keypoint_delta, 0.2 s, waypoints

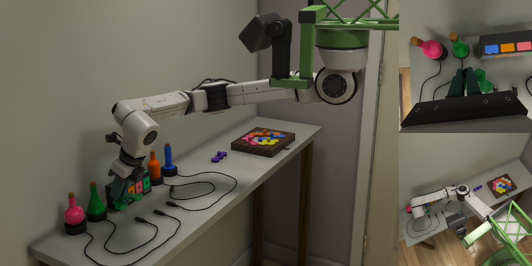R -252 591 1186, -40 89 21, 48 0 88, 12. Base. Camera 1484, -1 34 94, 100 4 0

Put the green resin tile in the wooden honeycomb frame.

R536500546506501511495501491 B500500500
